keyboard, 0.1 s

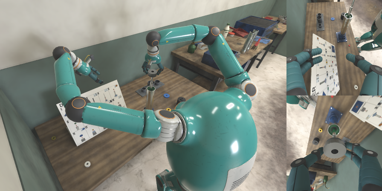R 82 503 797, 9 96 27, -95 0 32, 49, tips 0 -33 145, 12 33 147, -12 33 146. L -222 511 717, 55 77 34, 53 -1 -85, 57, tips 0 37 136, 12 -37 137, -12 -37 137. Base. Camera 921, 3 66 75, 100 -5 0

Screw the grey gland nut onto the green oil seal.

R> f11 x15 L> x1
